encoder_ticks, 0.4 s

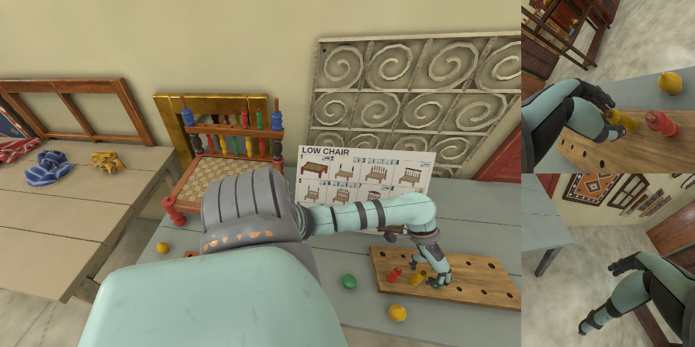R joints 58 -4 22 107 60 -164 63, 534 -212 398, -1 0 -100, 100 0 -1, 81, tips 13 -10 103, 18 89 104, 3 90 105. L joints 19 28 -5 89 88 -93 -27, 461 248 93, 0 0 -100, -44 90 0, 31, tips 13 -18 105, 20 -61 105, 5 -61 105. Torso joints 298. Base. Head 81 43. Camera 43 83 712, 6 72 -69, 99 -15 -7
2703,2001,2293,3270,2730,180,2770,81,13,-10,103,18,89,104,3,90,105,2262,2369,1990,3055,3044,986,1740,31,13,-18,105,20,-61,105,5,-61,105,298,0,0,2048,2972,2537

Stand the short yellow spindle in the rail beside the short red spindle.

2705,2000,2295,3270,2730,178,2770,81,13,-10,103,18,89,104,3,90,105,2255,2340,1998,3013,3011,1015,1685,31,13,-18,105,20,-61,105,5,-61,105,298,0,0,2048,2971,2538
